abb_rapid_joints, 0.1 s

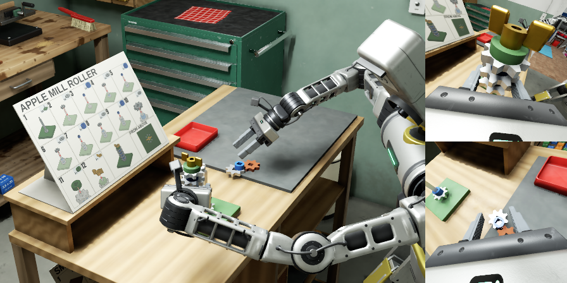R joints 103 87 -111 124 -123 39 38, 479 -324 88, 74 19 -64, 24 -97 0, 56. L joints 73 14 -35 41 111 -91 107, 592 50 194, -10 -95 -31, -99 10 0, 57. Torso joints 368. Base. Camera 488 1280 1008, 4 -87 -49, -100 -4 -1
T_ROB_R: MoveAbsJ [102.8,87.0,-111.2,123.9,-122.7,38.6,38.1], vmax, fine, tool0;
T_ROB_R: g_MoveTo 55.5;
T_ROB_L: MoveAbsJ [73.4,14.4,-35.1,40.7,111.0,-90.8,106.8], vmax, fine, tool0;
T_ROB_L: g_MoveTo 56.6;
Set_torso [367.6];
Set_base [0.0,0.0,0.0];

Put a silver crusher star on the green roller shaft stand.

T_ROB_R: MoveAbsJ [101.0,87.1,-112.1,123.3,-123.8,35.9,37.4], vmax, fine, tool0;
T_ROB_R: g_MoveTo 52.5;
T_ROB_L: MoveAbsJ [73.5,14.5,-35.1,41.0,111.1,-90.8,107.0], vmax, fine, tool0;
T_ROB_L: g_MoveTo 42.2;
Set_base [-0.2,0.0,0.0];
